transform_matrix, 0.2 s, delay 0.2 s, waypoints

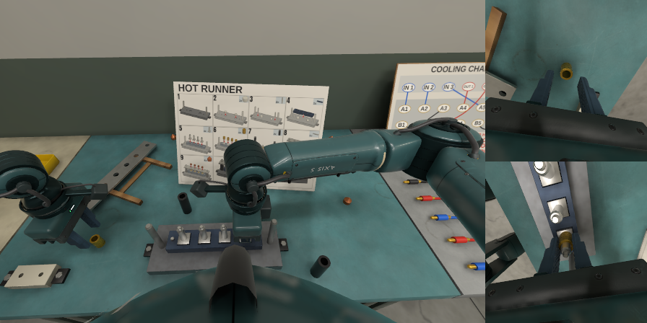R 315 -15 85, 0 0 -100, 100 1 0, 21. L 334 347 56, 0 0 -100, -100 -1 0, 40. Base. Camera 110 -3 510, 70 -2 -71, -3 -100 0
right matrix: -0.008 1.000 0.003 0.315 1.000 0.008 0.001 -0.015 0.001 0.003 -1.000 0.085; gripper: 0.021
left matrix: 0.007 -1.000 -0.004 0.334 -1.000 -0.007 0.001 0.347 -0.001 0.004 -1.000 0.056; gripper: 0.040
base: 0.000 0.000 0.000

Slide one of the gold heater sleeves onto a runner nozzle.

right matrix: -0.011 1.000 0.002 0.315 1.000 0.011 -0.002 -0.015 -0.002 0.002 -1.000 0.084; gripper: 0.031
left matrix: 0.015 -1.000 0.004 0.334 -1.000 -0.015 -0.003 0.347 0.003 -0.004 -1.000 0.056
